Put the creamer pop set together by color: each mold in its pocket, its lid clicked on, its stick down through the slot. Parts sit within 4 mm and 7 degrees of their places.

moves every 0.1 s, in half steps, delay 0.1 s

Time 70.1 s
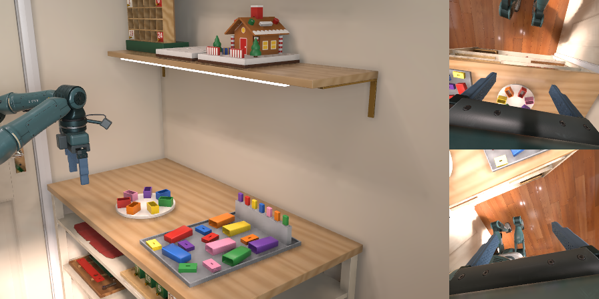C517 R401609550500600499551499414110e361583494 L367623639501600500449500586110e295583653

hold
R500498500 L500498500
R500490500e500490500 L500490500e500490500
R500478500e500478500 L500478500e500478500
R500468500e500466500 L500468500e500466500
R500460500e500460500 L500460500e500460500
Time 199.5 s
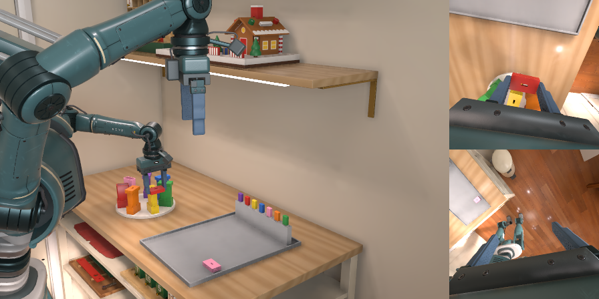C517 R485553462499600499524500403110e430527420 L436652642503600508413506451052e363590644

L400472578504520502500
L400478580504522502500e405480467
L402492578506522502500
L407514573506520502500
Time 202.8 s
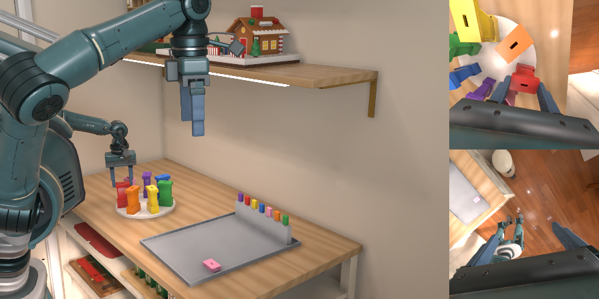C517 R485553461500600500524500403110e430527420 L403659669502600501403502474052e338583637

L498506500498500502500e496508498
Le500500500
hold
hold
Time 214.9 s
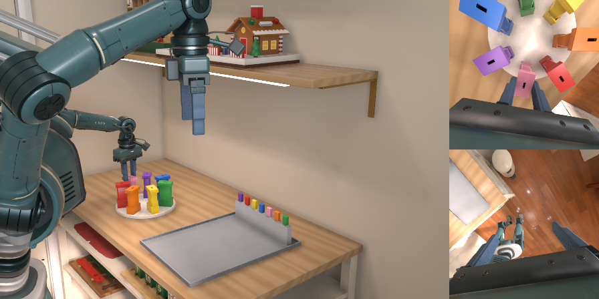C517 R485553462500600499524500403110e430527420 L406659686501600500441501419031e348587641

L500502500
L500500500
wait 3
L500500500500500500512
hold
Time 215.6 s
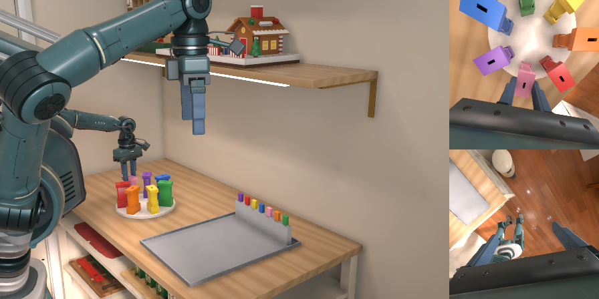C517 R485553462500600499524500403110e430527420 L406659686501600501441501419031e348587641

hold
hold
hold
L500490500
L500472498498500500500
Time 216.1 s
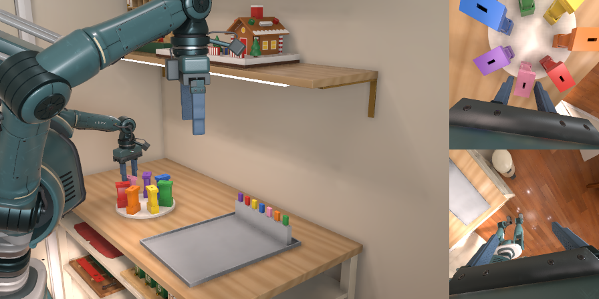C517 R485553462500600499524499403110e430527420 L406659686501600501441501419043e348586641

L505446490
L512420477
L527418454
L539436429
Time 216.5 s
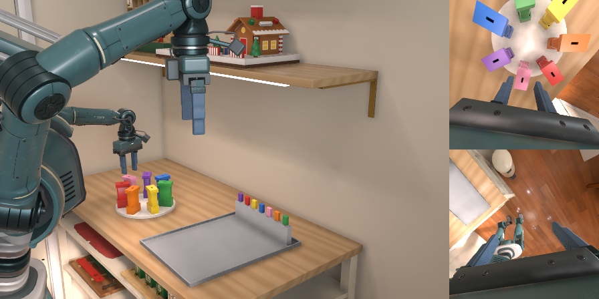C517 R485553462500600499524499403110e430527420 L408646683501600500441501419043e346585640

L547460412
L549476408
L542488423
L530496446
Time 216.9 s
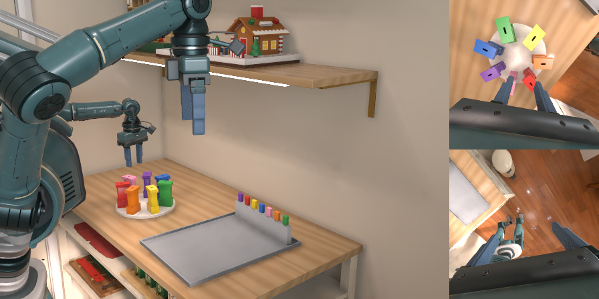C517 R485553462500600499524499403110e430527420 L417638665501600500441501419043e346585640

L516500469
hold
hold
hold
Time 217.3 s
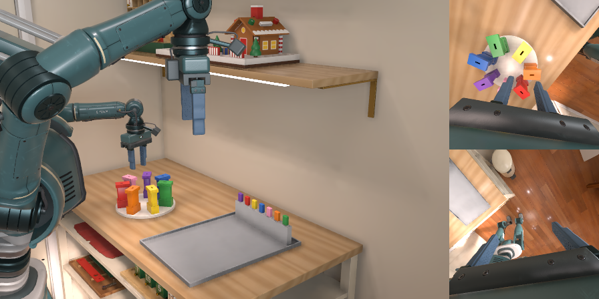C517 R485553462500600499524499403110e430527420 L420638659501600500441501419043e347585640

hold
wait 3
B501499498
B508494489
B519486472
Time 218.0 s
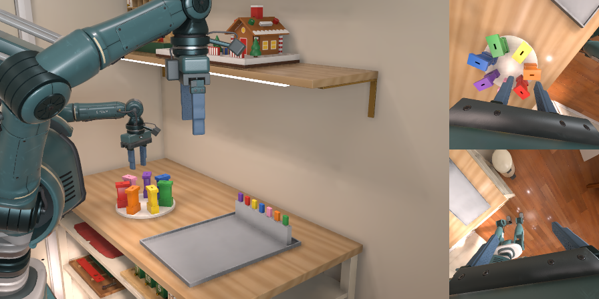C517 R485552461500600499524499403110e430527419 L421638659501600500441500419043e350585640

B529477455
B536471445
B538469443
B534473448
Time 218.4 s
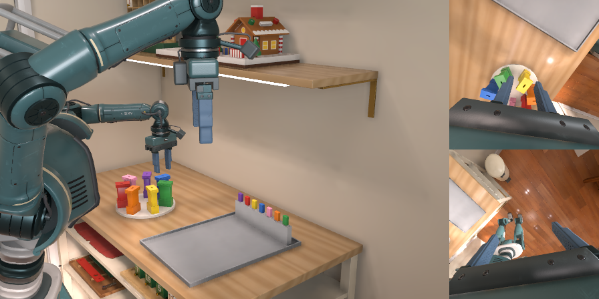C517 R492553440499600499511499401110e432527404 L455638644501600499431500428043e385585634

L498500502 B526480460
B514489478
hold
hold
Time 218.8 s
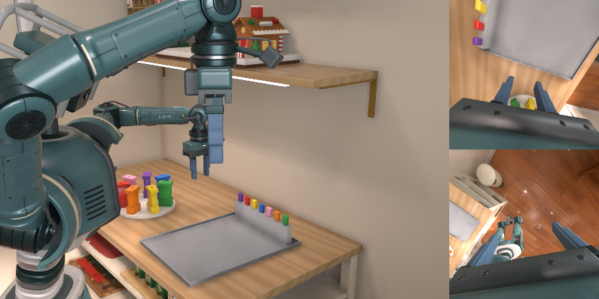C517 R496553423499600500501500400110e433527395 L480638630501600500424500435043e404585629

hold
hold
hold
hold
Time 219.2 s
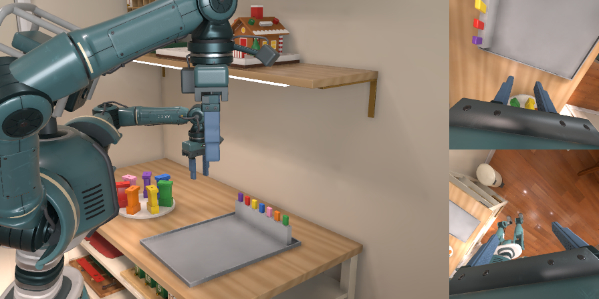C517 R495553424499600500501500400110e432527396 L478638631501600500424500435043e403585629

hold
hold
hold
L515492493500500500481
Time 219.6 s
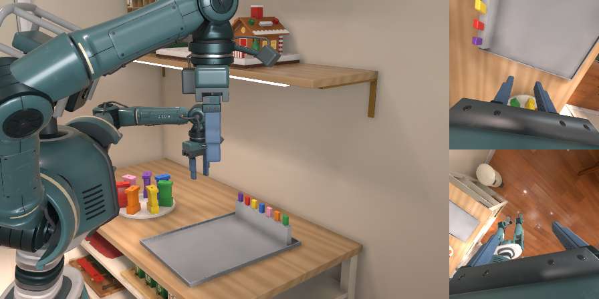C517 R495553424499600499501499400110e432527396 L478638631501600499424500435043e403585629

L533488483500502500500
L564496469
L591510457500504500500
L602520450
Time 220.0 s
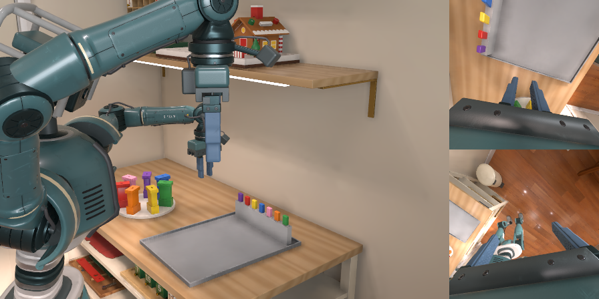C517 R495553424499600499501499400110e432527396 L488636626501600499423500436024e415588630

L604524450500504500500
L602526450500504500500
L602526450500504500500
L602528450502506500500
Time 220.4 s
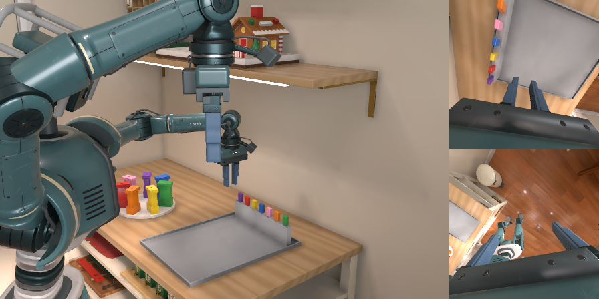C517 R495553424499600499501499400110e432527396 L509641616500600499421500438024e438594624

L602528450502506498500e598512450
L600530450502506498500
L599530452
L595534455500504498500
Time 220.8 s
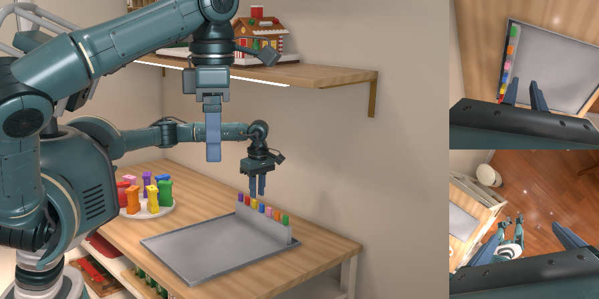C517 R495553424499600499501499400110e432527396 L528646607500600500419500441024e454596616

L587534459500506498500
L566530469
L541524481
L518514495
